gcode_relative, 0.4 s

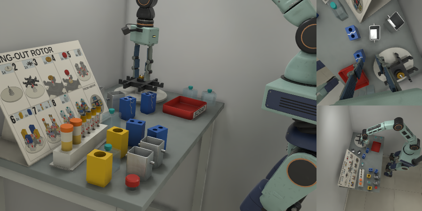R 593 136 146, 0 0 -100, 100 -7 0, 47. Base. Camera -206 1130 468, 55 -77 -33, -79 -60 9

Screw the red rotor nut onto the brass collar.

G91 G1 X-69.2 Y86.5 Z-1.9 A-0.2 B-0.2 C3.5 S46.7
